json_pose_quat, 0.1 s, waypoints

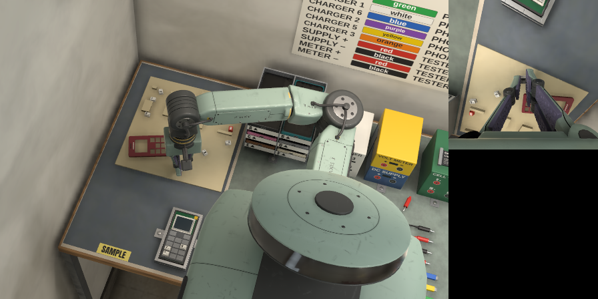R 460 329 52, 0 0 -100, -40 92 0, 9. Base. Camera -330 93 1525, 50 9 -86, 26 -97 5
{"arm": {"position": [0.460, 0.329, 0.052], "rotation": [0.000, -0.206, 0.979, 0.001], "gripper": 0.009}, "base": [0.000, 0.000, 0.000]}

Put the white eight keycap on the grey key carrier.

{"arm": {"position": [0.442, 0.325, 0.063], "rotation": [-0.001, -0.124, 0.992, 0.001], "gripper": 0.008}, "base": [-0.001, 0.000, 0.000]}
